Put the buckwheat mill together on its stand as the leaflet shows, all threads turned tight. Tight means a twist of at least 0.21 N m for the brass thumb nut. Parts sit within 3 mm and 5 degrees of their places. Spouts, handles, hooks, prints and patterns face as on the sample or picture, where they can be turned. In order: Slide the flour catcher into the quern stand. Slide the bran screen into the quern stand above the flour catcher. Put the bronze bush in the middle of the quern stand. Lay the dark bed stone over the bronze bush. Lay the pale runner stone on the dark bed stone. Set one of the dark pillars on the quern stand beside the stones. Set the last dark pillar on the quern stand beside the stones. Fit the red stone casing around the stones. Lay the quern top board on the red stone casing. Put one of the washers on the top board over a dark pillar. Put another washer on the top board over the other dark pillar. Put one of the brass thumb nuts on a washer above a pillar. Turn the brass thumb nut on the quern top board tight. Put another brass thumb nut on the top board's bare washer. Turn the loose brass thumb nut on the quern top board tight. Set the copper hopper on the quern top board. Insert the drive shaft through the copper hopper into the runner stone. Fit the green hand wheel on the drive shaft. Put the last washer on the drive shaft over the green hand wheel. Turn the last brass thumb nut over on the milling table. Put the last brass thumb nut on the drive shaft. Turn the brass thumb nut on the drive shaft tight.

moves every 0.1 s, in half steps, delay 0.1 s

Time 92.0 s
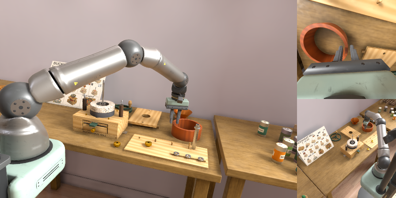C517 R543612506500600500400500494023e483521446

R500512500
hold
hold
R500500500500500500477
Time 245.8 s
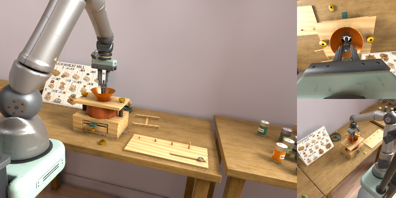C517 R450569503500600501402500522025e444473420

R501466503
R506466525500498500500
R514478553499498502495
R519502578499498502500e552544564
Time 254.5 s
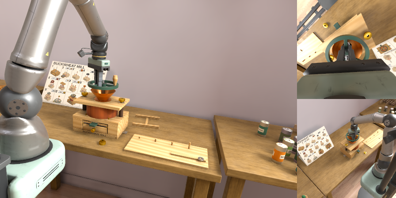C517 R444569497501600500426500567010e432468418

hold
R500500500500500500510
R500500500500500500507
hold
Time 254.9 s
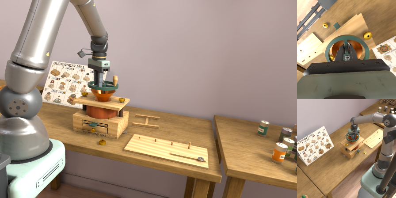C517 R444569497500600500426500567019e432468418

hold
hold
hold
R500482500
R503462499
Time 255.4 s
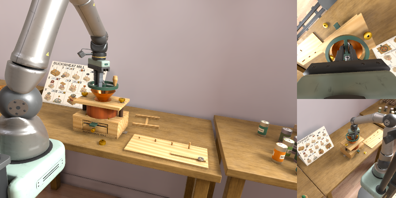C517 R444567498501600500426500567017e431468417

R509440496e480490480
R520432491
R550446477
R576468465500500500516
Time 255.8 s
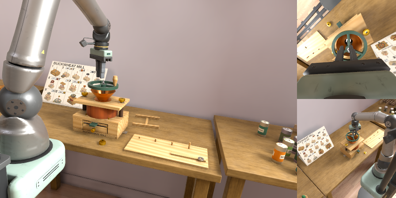C517 R450554495501600500426500567017e426466413

R592486459
R593494457
R592498459
R592498459
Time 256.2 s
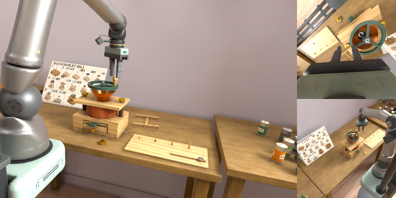C517 R470552486500600501426500567033e428466410

R593498457e540508490
R593500457e546512487
R595502458
R592506459
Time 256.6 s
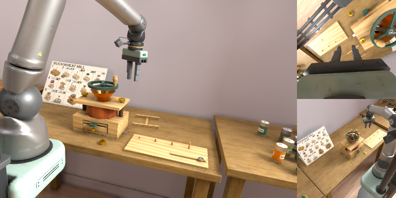C517 R491552476500600501426500567033e438468407

R589518459
R588530461
R585542463
R579552465
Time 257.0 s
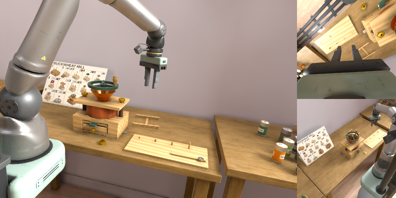C517 R511558467500600500426500567033e450473406

R574560466e563534490
R570566468e564536488
R570568468
R569568470
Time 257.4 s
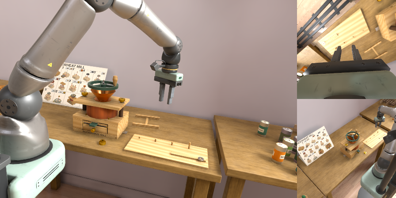C517 R527573460500600500426500567033e464481404

R569566470
R570566468
R570568468500498500500
R570568468
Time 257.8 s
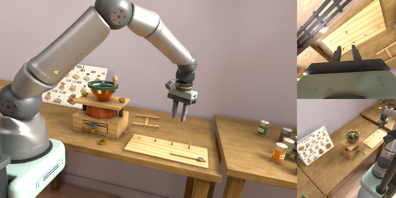C517 R542588453500600500425500567033e476492403

R570566468e555562492
R569566470e552564493
R566566471e547564497
R559564474e540562500
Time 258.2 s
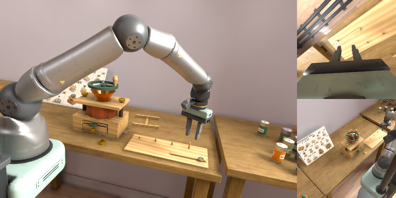C517 R557603446500600500425499567033e488506402

R547558478e533556500
R534548484
R520536491
R508526498
